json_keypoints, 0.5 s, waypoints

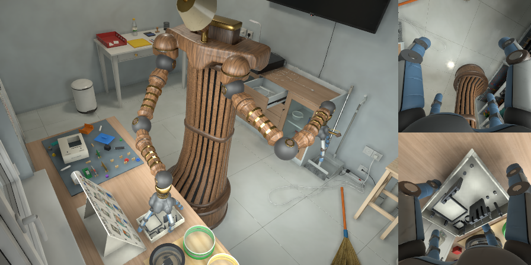R 694 249 36, 7 -1 -100, 29 96 1, 144, tips 0 -83 179, 124 0 173, 0 81 179, -124 0 173. L -152 714 210, 0 -1 -100, 66 75 0, 195, tips 0 110 179, 110 0 179, 0 -110 179, -110 0 179. Base. Camera 1322 837 1279, -66 -42 -62, -58 82 6
{"right": {"points": [685.8, 250.3, 155.8, 670.2, 169.9, 35.6, 718.3, 327.1, 36.6], "thumb": [0.0, -83.2, 179.0], "index": [124.3, 0.0, 173.4], "middle": [0.3, 80.7, 178.8], "ring": [-124.3, 0.0, 173.4]}, "left": {"points": [-152.3, 714.9, 330.4, -81.2, 795.2, 210.1, -223.3, 633.4, 210.8], "thumb": [0.0, 109.7, 178.9], "index": [109.8, 0.0, 178.8], "middle": [0.0, -109.8, 178.8], "ring": [-109.8, 0.0, 178.8]}, "base": [0.0, 0.0, 0.000]}

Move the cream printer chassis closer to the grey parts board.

{"right": {"points": [685.3, 249.9, 160.4, 671.9, 176.7, 40.2, 715.4, 319.7, 41.2], "thumb": [0.0, -69.3, 178.9], "index": [120.6, 0.0, 175.6], "middle": [0.1, 59.3, 177.7], "ring": [-120.6, 0.0, 175.6]}, "left": {"points": [-152.5, 714.6, 330.6, -81.4, 795.0, 210.3, -223.6, 633.2, 211.0]}, "base": [0.1, -0.1, 0.000]}
